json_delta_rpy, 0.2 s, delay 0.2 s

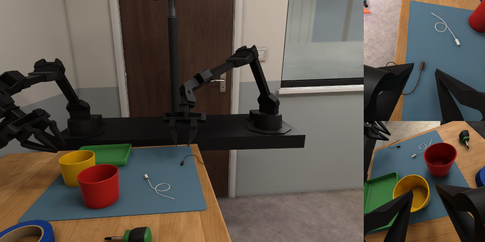R 595 -293 124, -3 68 -73, 100 3 -1, 40. L 448 39 66, 56 -9 -82, -16 -99 0, 38. Camera 1151 45 343, -96 -1 -27, 0 100 -3

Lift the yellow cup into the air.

{"right": {"position": {"x": 1.5, "y": 9.3, "z": -19.3}, "rotation": {"roll": 0.7, "pitch": -0.1, "yaw": -0.1}, "grip": 0.55}, "left": {"position": {"x": 3.8, "y": -0.2, "z": -18.5}, "rotation": {"roll": 0.0, "pitch": 0.4, "yaw": -0.3}, "grip": 0.53}}
